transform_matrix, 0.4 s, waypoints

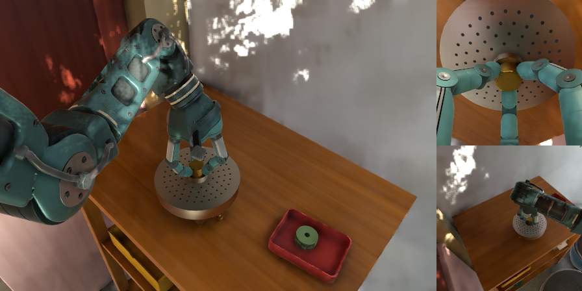R 473 103 113, 0 0 -100, -29 96 0, 22, tips 0 -19 151, 16 9 151, -18 10 151. Camera 152 -213 583, 57 46 -68, 64 -77 0
matrix: -0.956 -0.294 -0.002 0.473 -0.294 0.956 0.003 0.103 0.001 0.004 -1.000 0.113; gripper: 0.022; thumb: 0.000 -0.019 0.151; index: 0.016 0.009 0.151; middle: -0.018 0.010 0.151

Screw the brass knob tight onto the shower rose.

matrix: -0.955 -0.296 -0.002 0.474 -0.296 0.955 0.003 0.104 0.001 0.004 -1.000 0.113; gripper: 0.025; thumb: 0.000 -0.021 0.151; index: 0.017 0.009 0.151; middle: -0.020 0.012 0.152
